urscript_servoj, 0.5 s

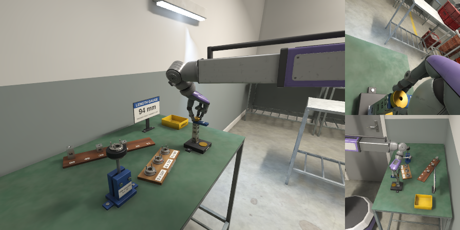R joints 18 85 205 -31 -105 121, 623 -290 143, 0 -1 -100, -78 -62 0, 20, tips 9 26 121, 26 58 122, 12 64 124, -8 29 64, -17 31 56. Torso joints 709. Base. Camera 553 424 400, 23 -91 -33, -97 -25 1
servoj([0.3096, 1.4753, 0.205, -0.5469, -1.8271, 2.1182])
rq_move(201)
set_thumb([0.009, 0.026, 0.121])
set_index([0.026, 0.058, 0.122])
set_middle([0.012, 0.064, 0.124])
set_ring([-0.008, 0.029, 0.064])
set_little([-0.017, 0.031, 0.056])
set_torso([0.709])
set_base([0.000, 0.000, 0.0000])

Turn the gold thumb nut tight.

servoj([0.3191, 1.4783, 0.219, -0.4953, -1.8974, 2.2274])
rq_move(255)
set_thumb([0.028, 0.061, 0.105])
set_index([0.021, 0.041, 0.116])
set_middle([0.005, 0.040, 0.111])
set_ring([-0.008, 0.029, 0.062])
set_little([-0.017, 0.031, 0.057])
set_base([0.000, 0.000, -0.0010])
